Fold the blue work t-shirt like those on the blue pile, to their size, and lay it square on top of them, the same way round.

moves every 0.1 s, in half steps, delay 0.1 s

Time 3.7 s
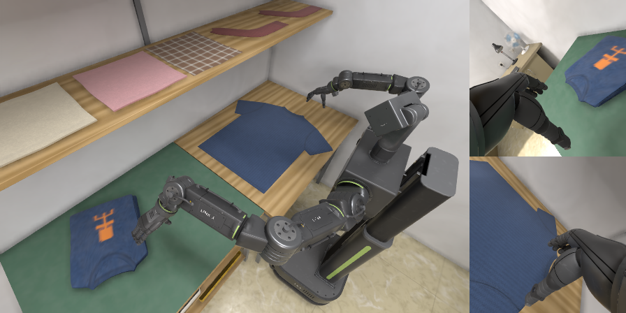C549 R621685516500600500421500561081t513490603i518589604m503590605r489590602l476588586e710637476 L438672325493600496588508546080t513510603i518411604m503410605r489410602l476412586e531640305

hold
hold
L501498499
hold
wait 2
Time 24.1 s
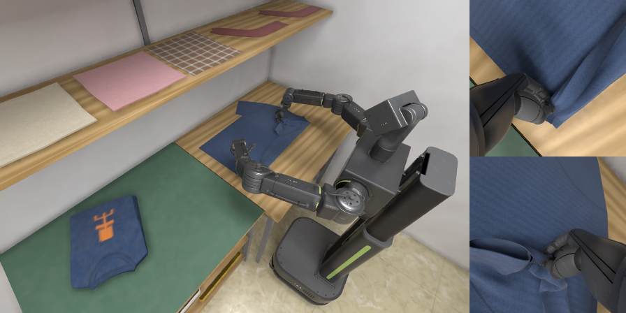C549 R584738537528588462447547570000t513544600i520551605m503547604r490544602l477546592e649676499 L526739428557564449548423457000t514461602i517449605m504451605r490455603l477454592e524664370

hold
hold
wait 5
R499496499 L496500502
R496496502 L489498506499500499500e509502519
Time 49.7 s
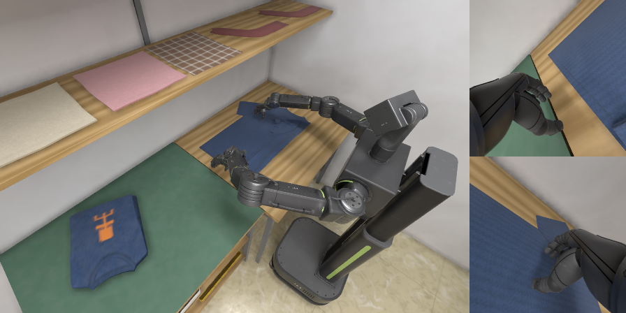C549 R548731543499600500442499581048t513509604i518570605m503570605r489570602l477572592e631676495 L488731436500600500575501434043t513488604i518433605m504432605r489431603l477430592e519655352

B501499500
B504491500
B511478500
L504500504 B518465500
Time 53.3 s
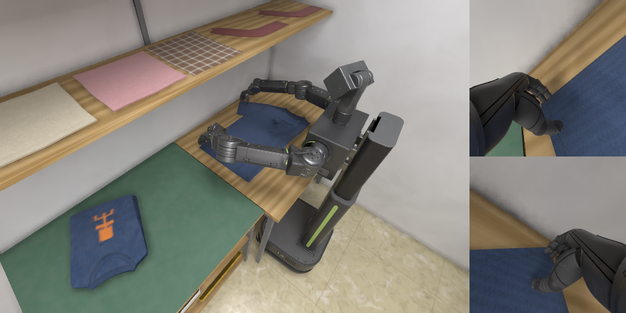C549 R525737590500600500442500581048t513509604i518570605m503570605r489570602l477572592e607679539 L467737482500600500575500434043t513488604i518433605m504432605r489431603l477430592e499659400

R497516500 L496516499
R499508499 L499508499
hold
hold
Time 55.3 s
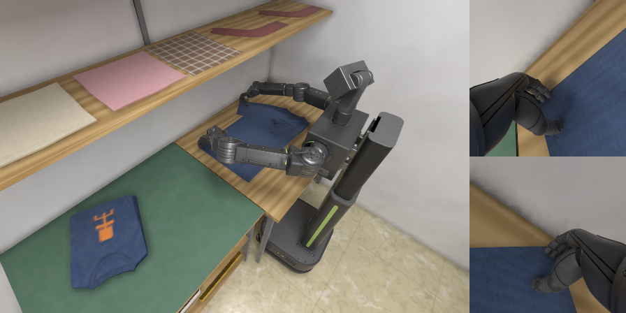C549 R525742591499600501442499581048t513509604i518570605m503570605r489570602l477572592e604681537 L466742482500600500575500434043t513488604i518433605m504432605r489431602l477430592e499662402

R503506497 L501506499
L501506499
Rm500499500
Rt500499500i500499500 Lm500500501
Lt499501501
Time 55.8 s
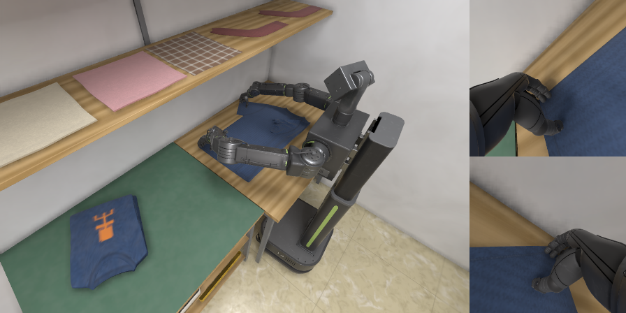C549 R525742590499600501442499581048t513510604i518570605m503570605r489570602l477572592e604682536 L466742482500600500575500434043t513488604i518433605m504432605r489431603l477430592e500663402

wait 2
R503506497t500504500i500498500r500495500l500495500 L503506497t500496500i500502500m500501500r500506500l500505500
R504504496t501514499i500493500m500496500 L504506496t501488498i500506499m500503499r500507500l500507500
R505504494t502527495i500486499m500492499r500495500l500495500 L505506494t502476494i500513498m500507498
R507506493t504540486i499478496m500488498r500497500l500497500 L505504494t503464487i500519496m500511498r500504500l500504500
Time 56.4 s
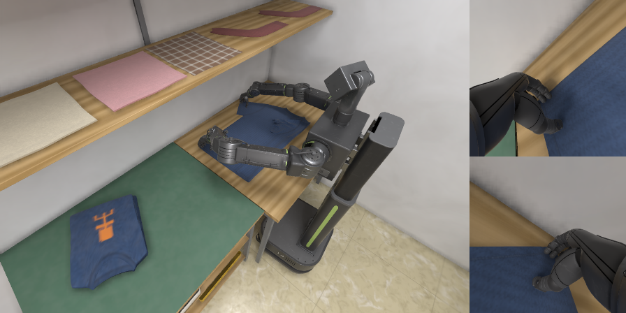C549 R525742590499600501442499581039t513515604i518567605m503568605r489566602l477567592e604682537 L466742482500600500575500434036t513484604i518436605m504434605r489437603l477435592e500663402

R505504491t504535484i499478494m500486497r500494500l500494500 L505504494t504466485i499520495m500512498r500504500l500504500
R508504491t502517493i500486496m500489498r500491500l500491500 L507502493t502482493i499513497m500509499r500506500l500506500
R508502491t500504499i500492498r500493500l500493500 L507502493t500496500i500508498r500507500l500507500
R507504490t499493504i500498500m500501501r500498500l500498500 L507504493t500503503i500507499m500503501r500507500l500507500
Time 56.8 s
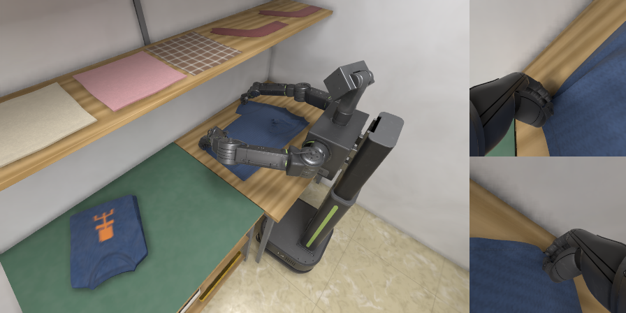C549 R525742589499600501442499581000t515544596i517553603m503554603r489558602l476560592e606682537 L467742482500600500575501434000t514459597i517446604m504445603r489443603l477441592e499663401

R507504490t498481507i500502501m500504502 L507504493t499505503i500506499r500506500l500506500
R507506490t497477508i500504502m500504503 L507506493499500499500t499507503i500504500m500501501
R508506491t498485506i500502502m500500502r500498500l500499500 L508506494t499506503r500503500l500503500
R508506491t499495502i500503501m500502501r500497500l500497500 L508506494t499506503i500501501
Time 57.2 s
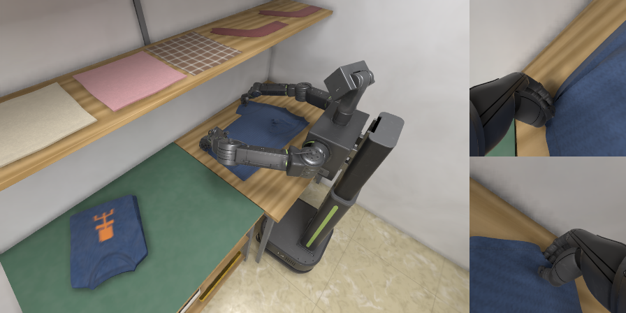C549 R526742588499600501442498581016t513527603i517555605m503556605r489558602l476559592e607682538 L467742481500600500575501434003t514464601i517449604m504448604r489449603l477448592e499663400

R507508493t501510498i500496499m500498500r500494500l500495500 L508506494t500499500i500503499m500501500r500502500
R507508493t502521492i500489496m500495498l500495500 L508506494t501491497i500507498m500503499l500502500
R505506491t504531485i500482494m500491497 L507506493t502483492i499512496m500506498r500502500
R507506490t505530481i500482492m500490496 L507506493t503481490i499513495m500507498
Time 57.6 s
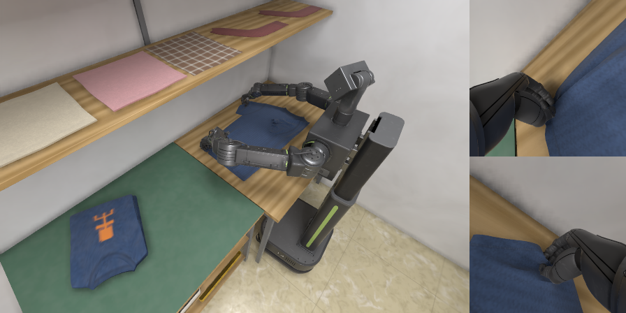C549 R527742587499600501442499581001t514538600i517550603m503553604r489552602l476554592e609682539 L468742480500600500575500434001t514463601i518450604m504449604r489451603l477450592e499662399

R507504490r500498500l501498500 L507506493t504475484i499518492m500509497
R507504490t505523485i498483493m500493498r500498500 L508506491t505473482i500519491m500509496r500501500l500501500
Rr500498500l500498500 Lt505473482i499520491m501510496r500502500l500502500
Ri496483493r500498500l500498500 Lt504472481i499521490
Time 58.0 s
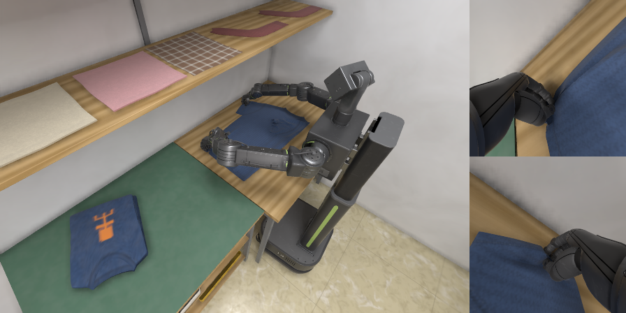C549 R528742586499600501442499581000t513544598i520550604m503550603r489550602l477552592e610682539 L469742480500600500575500434000t513461600i517450604m503452604r489453603l476451592e499662399

R504506496t505522485i497481492m501491497r500497500l500498500 L503506494i500522490r500502500l500502500
Ri497480492l500498500 Lt505472481i499523490m500510496r500502500l500502500
Rt506522484
Rt507523484i501479491l500499500 L503506497i499523489m500510495r500502500
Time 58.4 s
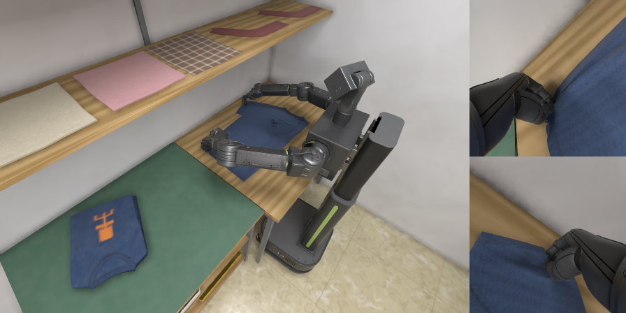C549 R528742586499600501442499581000t511544599i516551604m503550604r489548602l477549592e611682540 L469742479500600500575500434000t514458600i517450605m504453604r489455603l476454592e499662398

Rm501491496r500499500l500499500 Lt504473481i499524489m501509496l501502500
Lr500502500
Rm501490496l500499500
Lt505472480i499525488m500506497l500502500
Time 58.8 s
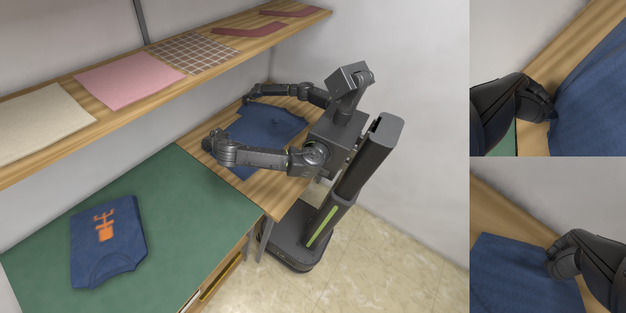C549 R528742586499600501442498581000t511544599i516551604m502550604r489547603l477548592e611682540 L469742479500600500575500434000t514458600i517451606m504458602r489458603l477456592e499662398

Lr500501500
Rt507524483
Rr500499500
R504502498 L503506497i498526487
R504492498 L503500497m500506497
R506480497499498499500i501478490 L503494497r500501499
R507466495 L506488497t504471479l500501500
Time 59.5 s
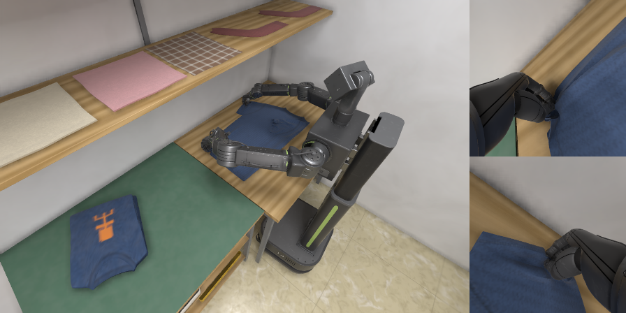C549 R528742586499600501442499581000t511544599i516551604m502550604r489546603l477548592e611682540 L469742479500600500575500434000t515458601i519451606m504461602r489458603l477457592e499662398

R510456493499496499500l500499500 L507482495
R514452488499496499500 L508476494r500501500
R516454485499496499500i500478490 L508476491t505477483i497521489m500501500
R516460485 L508478491
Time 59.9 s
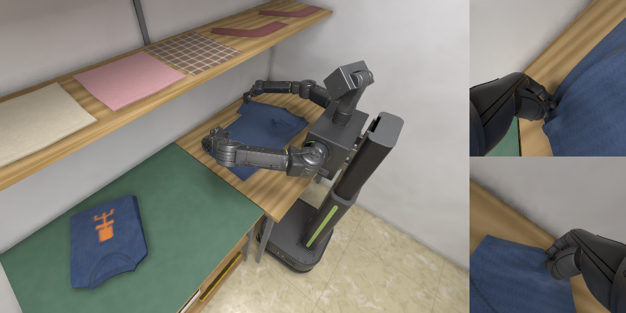C549 R529736585500600500440500580000t511544599i516551605m502550604r489546603l477547592e614679542 L470739479500600500575500434000t513450597i519458604m504464599r489460602l477458592e499661397

R514470488499498499500 L507484493t505480484
Rm501489495r500499500 Lt506479484l500501500
Rt506524483i497478490
R503496497
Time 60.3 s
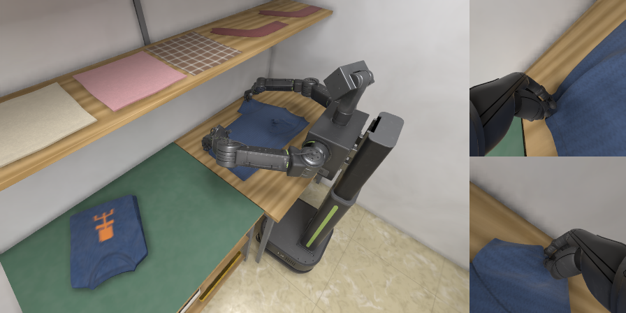C549 R531731583501600500439501580000t512545599i519550605m502550605r489546603l477547592e617677543 L471737478500600500575500434000t512450598i518458604m504464599r489460602l477459592e499659395

Rm502489495l500499500 Li497519490r500501500
Rt506525482i497477489r500499500 Lt505483487i498517491m500500501r500498500l500497500
Lt503489492i498513495m500498502
Lt502497497i499509498m500496503
Lt500504501i500505500m500494504
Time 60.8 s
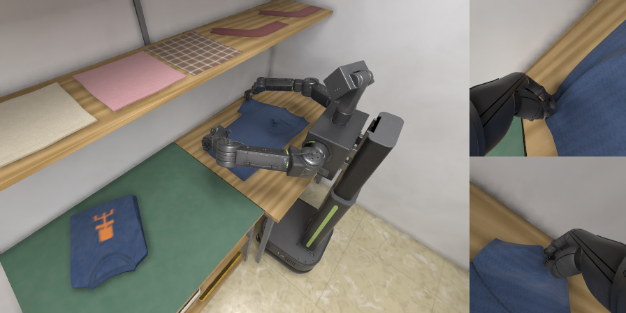C549 R531731583501600499439501580000t512545599i519550605m503550605r489545603l477546592e618677543 L471737478500600500575500434000t512450598i518457605m504464600r489459602l477457592e499659395

Lt499509503i501502500m499492505
Rm501488494 L501496499499500499500t498510502i500499500m499491505r500498500l500499500
L503494497497500497500t498511503r500497500l500498500
L503492497494500495500t498518503i501494501m498485506r500492500l500494500
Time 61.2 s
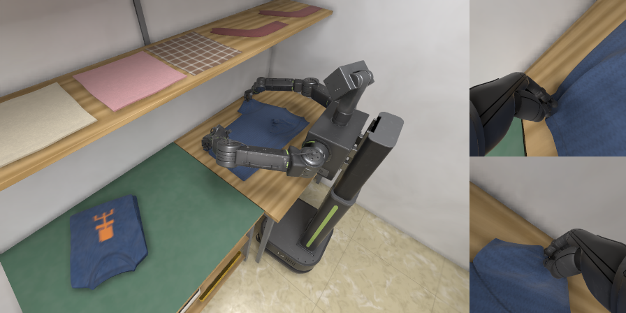C549 R531731583501600499439501580000t512545599i519550605m503550605r489544603l477546592e618677543 L471737478500600500575500434000t513454599i520456606m504465599r489458602l477456592e499659395

L503492497495500493500t497514503m498487506r500496500l500496500
L501492499494500492500t497519503i501491502m498485506r500492500l500493500
L501490499494500492500t497511502i501493501m499490504r500499500l500498500
L503490497493500493500t499509501i500492501m500491501r500494500l500493500
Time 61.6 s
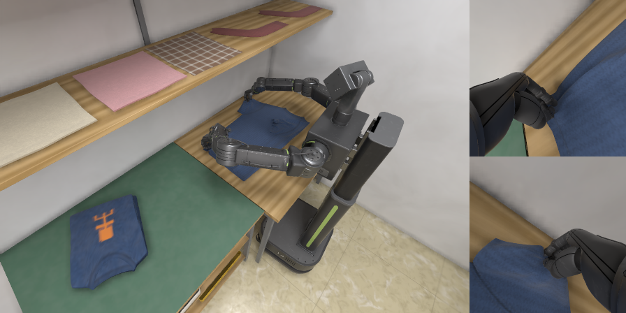C549 R531731583501600499439501580000t512545599i519550605m503550605r489544603l477546592e618677543 L471736478504600497575495434001t511467601i520453607m502454604r489452602l477451592e499658396

L503490497493500493500t500503501i499498500m501495501r500498500l500497500
L503492497494500495500t501507501i499494499m501492500r500492500l500492500
L501494499495500493500t501501501i498499499m501499500r500498500l500498500
L503496500494500495500t501506501i498493499m500494500r500494500l500494500
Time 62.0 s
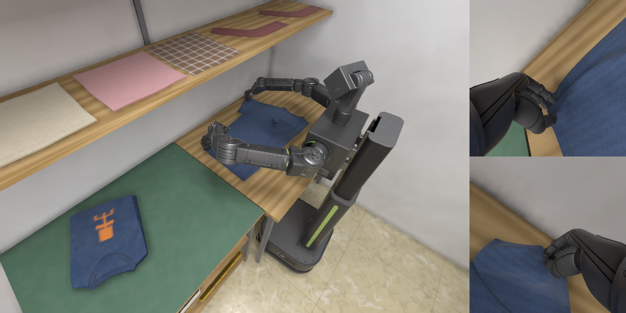C549 R531731583501600499439501580000t512545599i519550605m503550605r489544603l477546592e618677543 L471734477508599493575490434017t510475602i520446608m503446605r489446602l477445592e499657397

L503498500494500495500t501502501i499498499m500498500r500498500l500498500
L503498500494500495500t501507501i499493499m500492500r500493500l500493500
L501498499495502493500t501502501i500499499m500498500r500498500l500498500
L501498499495500493500t501506501i499494499m500494500r500494500l500494500
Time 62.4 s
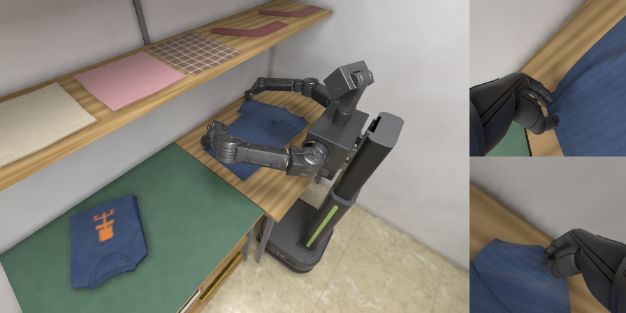C549 R531731583501600499439501580000t512545599i519550605m503550605r489544603l477546592e618677543 L472734478511599490574486435026t512480603i518441606m503441605r489441602l476440592e499657398

L501498499495500493500t501502501i499499499m500499500r500498500l501498500
L501498499494500495500t501507501i499493500m500493500r500493500l501493500
L504498498494500495500t500501500i500498500m500499500r500498500l500497500
L504498498494500495500t500506500i500493500m500494500r500494500l500494500
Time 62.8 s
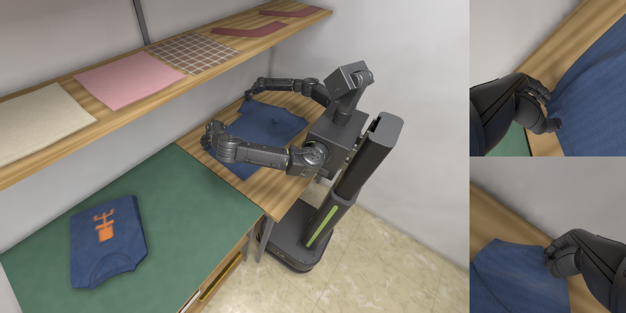C549 R531731583501600499439501580000t512545599i519550605m503550605r489544603l477546592e618677543 L472734478515598488574481435036t513485604i517437605m503437605r489436602l477434592e499657399

L504498498494500495500t500508500i500492500m500492500r500492500l500494500
L503502500
L501508499
L500514497l500498499
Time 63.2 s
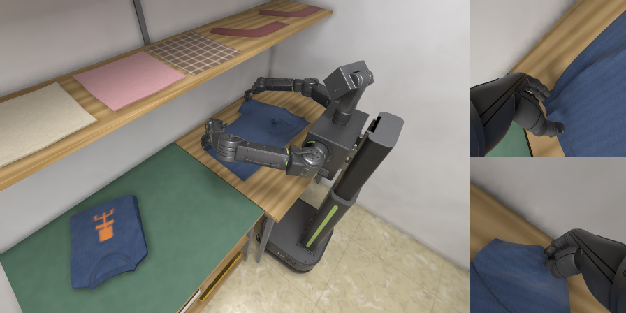C549 R531731583501600499439501580000t512545599i519550605m503550605r489544603l477546592e618677543 L472734478517597485573477436052t513493605i517428605m503428605r489427602l477426592e500657401

L500516497
L501516499
L501516499
L501516499
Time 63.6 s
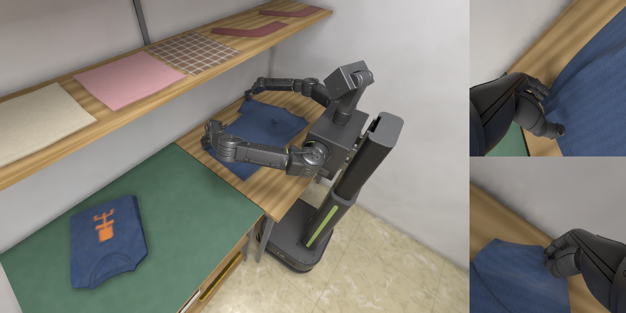C549 R531731583501600499439501580000t512545599i519550605m503550605r489544603l477546592e618677543 L472736478518597484573476436056t513495605i517427605m503427605r489426602l477427592e500659401

L501518499
L499514501
L493508505501500501500e504504517
L489502509e504506520
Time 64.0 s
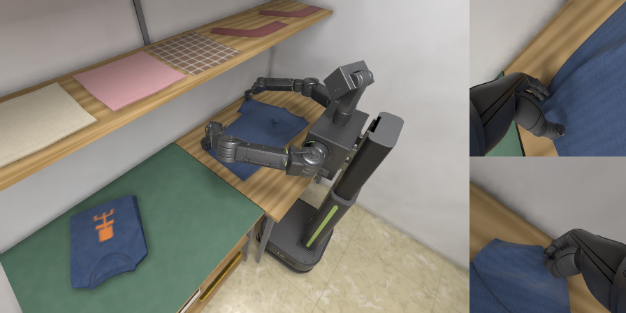C549 R531731583501600499439501580000t512545599i519550605m503550605r489544603l477546592e618677543 L472739478518597484573476436056t513495605i517427605m503427605r489426602l477427592e500661402

L488498510e504506520
L486498512501500501500e504512520
L486498512e505510518
L486500512
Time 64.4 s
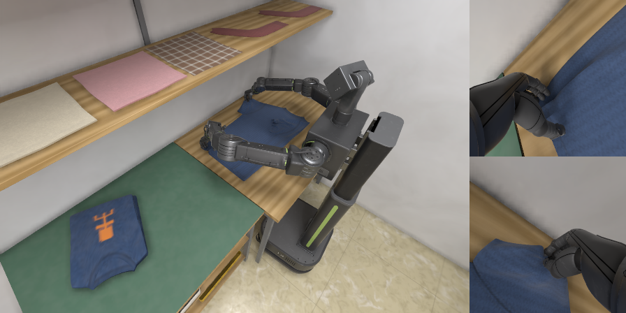C549 R531731583501600499439501580000t512545599i519550605m503550605r489544603l477546592e618677543 L470739479517597485573477436056t513495605i517427605m503427605r489426602l477427592e500661404

L486500512501500501500
L486500512
L486498512503500503500
L486498512
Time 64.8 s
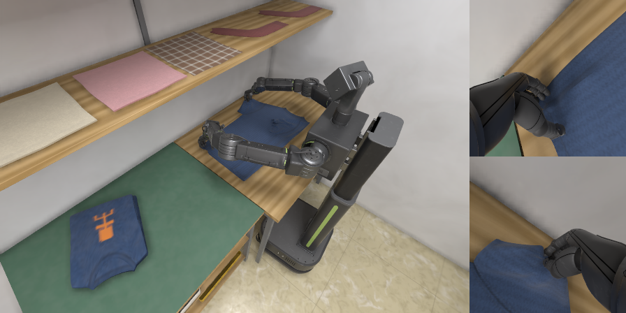C549 R531731583501600499439501580000t512545599i519550605m503550605r489544603l477546592e618677543 L467740482517597485573477435056t513495605i517427605m503427605r489426602l477427592e501662407

L486498512
L486500512
L488500510
L492500509501500501500
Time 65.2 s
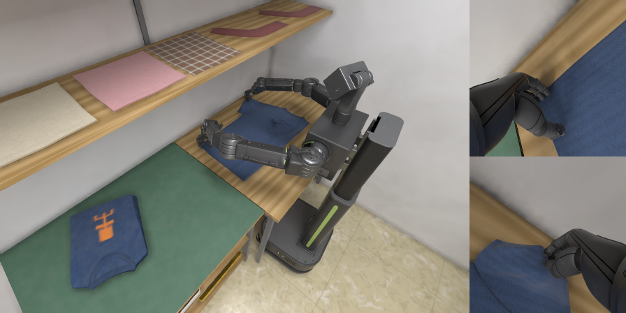C549 R531731583501600499439501580000t512545599i519550605m503550605r489544603l477546592e618677543 L465740484516598486573479435056t513495605i517427605m503427605r489426602l477427592e501664409

L496498504
hold
hold
hold
L501500496505498507500
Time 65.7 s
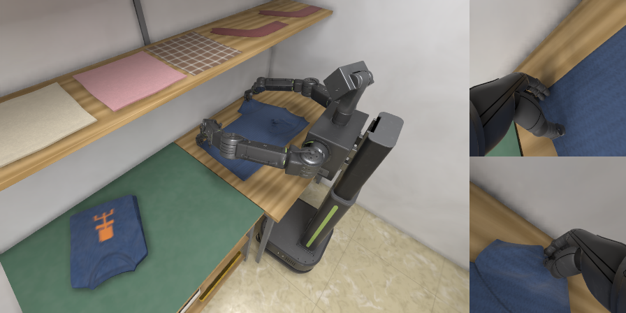C549 R531731583501600499439501580000t512545599i519550605m503550605r489544603l477546592e618677543 L464740485516598486573479435056t513495605i517427605m503427605r489426602l477427592e502665410

L503504497510498512500
L505506494515500516500
L507508495518500519500
L507508493519500520500
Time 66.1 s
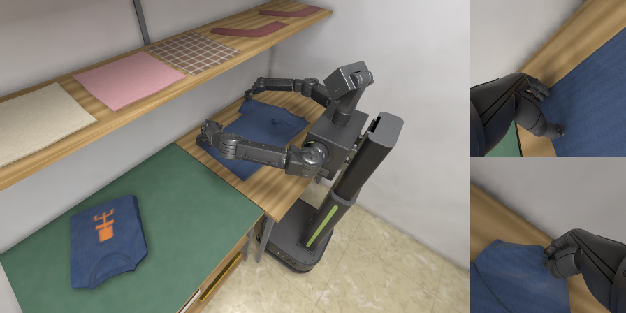C549 R531731583501600499439501580000t512545599i519550605m503550605r489544603l477546592e618677543 L463740485511599490575486435056t513495605i517427605m503427605r489426602l477427592e501664408

L507506495518500519500
L507504495
L506502497507500507500
hold
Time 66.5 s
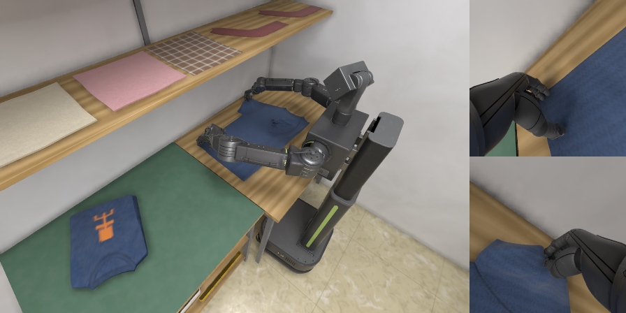C549 R531731583501600499439501580000t512545599i519550605m503550605r489544603l477546592e618677543 L464741485500600499575499434056t513495605i517427605m503427605r489426602l477427592e500663404

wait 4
L501500499
L501502499
L501504499
hold
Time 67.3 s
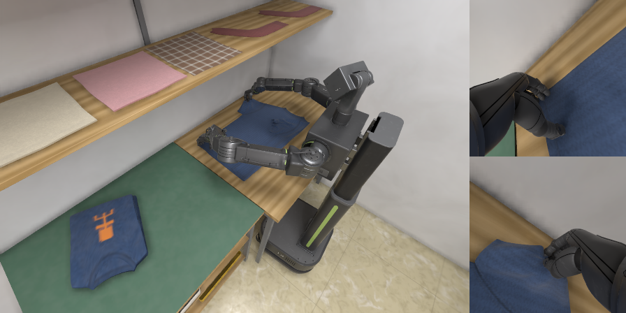C549 R531731583501600499439501580000t512545599i519550605m503550605r489544603l477546592e618677543 L464742485499600500575501434056t512495605i517427605m503427605r489426602l477427592e500664404

L501504499
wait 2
L503504497t500496500i500501500m500501500r500504500l499502499
L505504494t501487500i500506500m500503500r500506500l499503499
L507506493t501478498i500511500m500506500
L507504493t502475496i500512499m500507499r500504500l500502500
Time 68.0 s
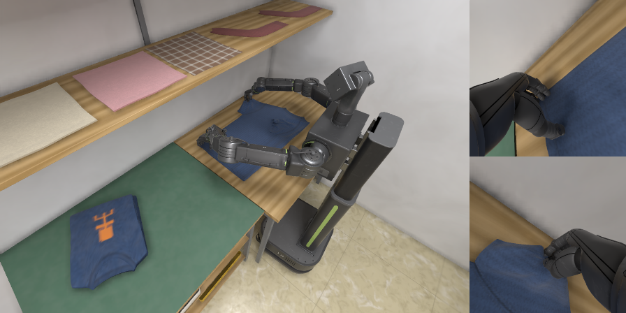C549 R531731583501600499439501580000t512545599i519550605m503550605r489544603l477546592e618677543 L464742485499600500575501434053t512493604i517428605m503427605r489429602l477429592e500664404

L507506493t502478495i500512498m500509499r500506500l500505500
L507504493t501488497i500509498m500509499r500509500l500509500
L508504491t500497499i500506499m500506500r500507500l500507500
L509504490t499507503i500500501m500501501r500502500l500501500
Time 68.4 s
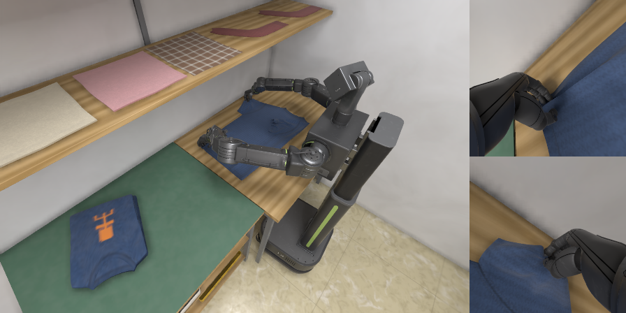C549 R531731583501600499439501580000t512545599i519550605m503550605r489544603l477546592e618677543 L465742484499600501575501434017t514469601i517441604m503437604r489436602l477435592e500664403

L509504490t499513503i500496501
L509504490t499514503i500495501r500498500
L508506491t499505502i500498501m500499501r500502500l500503500
L508506491t499503502l500503500
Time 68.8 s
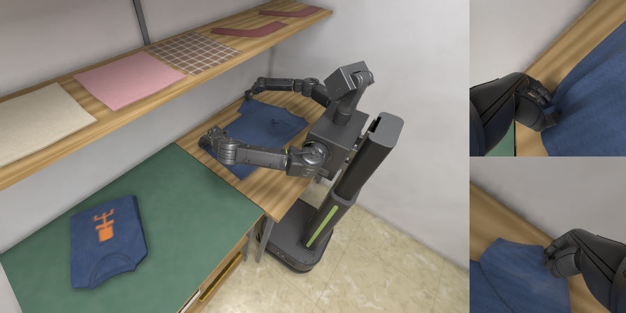C549 R531731583501600499439501580000t512545599i519550605m503550605r489544603l477546592e618677543 L466742483499600501575501434025t513477603i517439605m503438605r489439602l477436592e499664401

L508506491t500495500i500504500m500501500r500504500l500504500
L509506490t501487496i500509498m500505499r500504500l500503500
L509506490t502482493i500513497m500507498l500503500
L508504491t502484494m500506499
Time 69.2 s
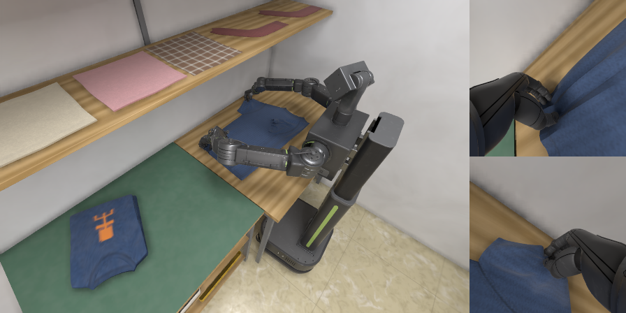C549 R531731583501600499439501580000t512545599i519550605m503550605r489544603l477546592e618677543 L467742482499600501575501434020t513472603i517441605m503438605r489442602l476440592e499663400

L510504493i500507498m500504499r500502500l501503500
L511504491i500506499m500504500r500502500
L511504491t500493498i500507499r500503500l500503500
L509504490i500508498m500503500
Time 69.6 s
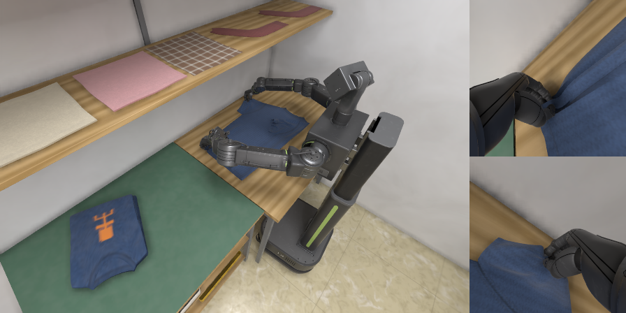C549 R531731583501600499439501580000t512545599i519550605m503550605r489544603l477546592e618677543 L468742481499600501575501434004t515462600i518446604m503445603r489445602l477444592e499663399

L508504491t500492497i500509498m500503500r500503500l500502500
L509504490t500491497i499510498m500503500l500503500
L508506491m500503499r500502500
Lt500491496m501504499r500502500l500502500
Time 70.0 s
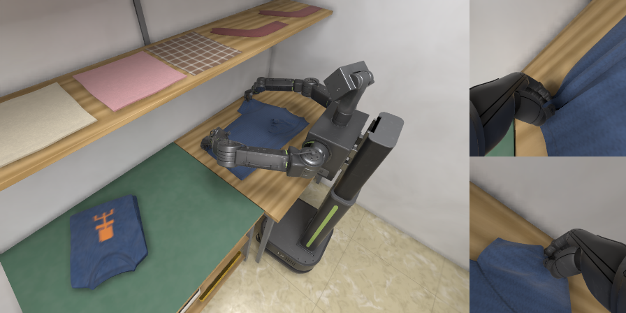C549 R531731583501600499439501580000t512545599i519550605m503550605r489544603l477546592e618677543 L469742480499600501575502434002t515461600i518447605m503447604r489448602l477446592e499663398

L504506496t501490495i500512496r500503500l500502500
Lm500504499
hold
Lt500489495l500501500
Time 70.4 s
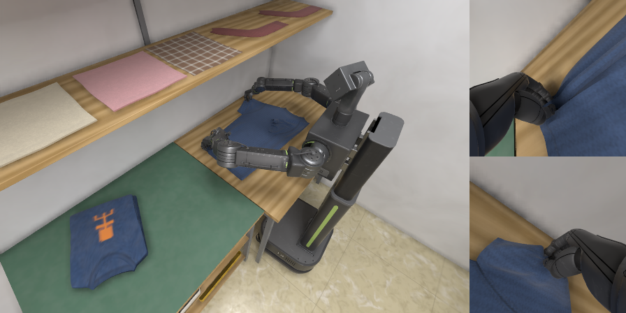C549 R531731583501600499439501580000t512545599i519550605m503550605r489544603l477546592e618677543 L470742480499600501575502434001t515461601i518447605m503448604r489451602l477449592e499663398

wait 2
R504488496500498500500 L504502496
R508476491 L504498496499502499500
R511464485500496500500 L504494496
R515458481500494500500 L504490496
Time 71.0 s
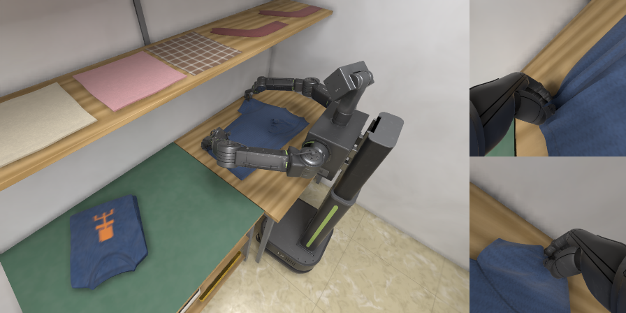C549 R532729583501600499439501579000t512545599i519550605m503550605r489544603l477546592e618677544 L470742480499600501575501434001t515461601i518447605m503448604r489451602l477450592e499663397

R520456478500494500500 L505486494500502500500
R524456473500492500500 L505484494500502500500
R530456468500492500500 L507482493
R534458463500492500500 L507482493500502500500m501503499
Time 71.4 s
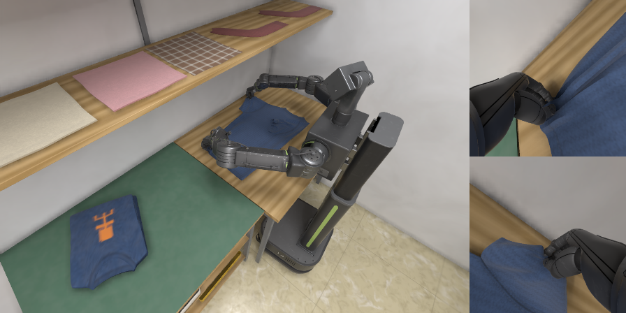C549 R535723580501600500436501577000t512545599i519550605m503550605r489544603l477546592e623674545 L471740479499600500574501433001t515461601i518447605m503449604r489451602l477450592e499662396

R538460459500492500500 L508480491500504500500
R543464453500492500500 L509480490
R547468448500492500500e554480506 L511482488r500501500
R554474444500490500500 L512484487499502499500
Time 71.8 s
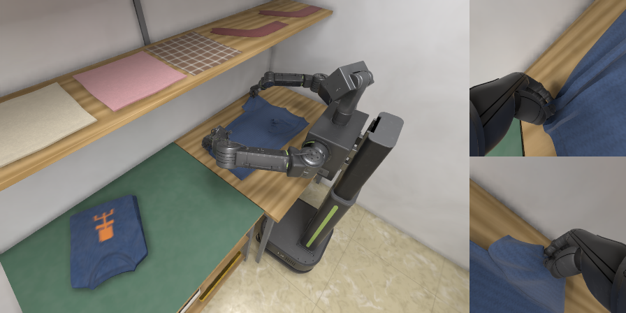C549 R541717573500600500433500574000t512545599i519550605m503550605r489544603l477546592e631672547 L472737478499600500573501432001t515461601i518447605m504449604r489451602l477450592e499660394

R558480440499490499500 L512484487499502499500
R561486437499490499500 L514486485499504499500
R564494434499490499500 L514488485
R565500432499490499500 L515492484500504500500
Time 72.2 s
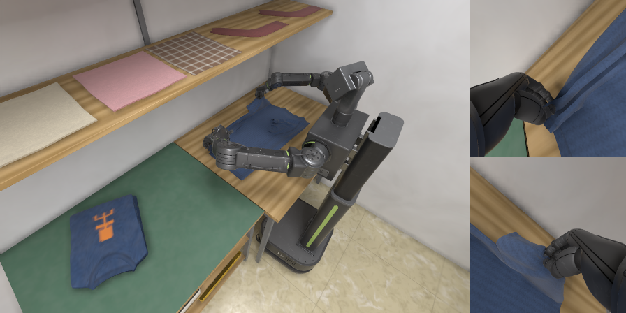C549 R549714565500600501429500571000t512545599i519550605m503550605r489544603l477546592e641670547 L473735476500600500572500431001t515461601i518447605m504449604r489452602l477450592e498659392

R568506432499490499500 L515494484
R568512432499490499500 L515496484e500494489
R565520432497490500500 L514498485500502500500e500494492
R564526434497490500500 L512502487499504499500e500496494
